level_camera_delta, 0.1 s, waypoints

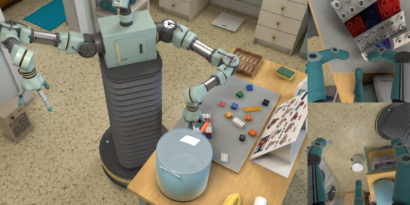R -527 1087 1050, 0 100 0, 96 0 28, 142, tips 0 -82 147, 71 41 147, -71 41 147. L 175 1372 1113, 2 100 -1, 100 -2 -3, 43, tips 0 27 128, 26 -15 133, -26 -15 133. Base. Camera 1426, -1 73 69, 100 1 0

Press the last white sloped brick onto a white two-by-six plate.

R502500499500500500500 L500511501501501502502t500505508i500500500m500499500 B500500500
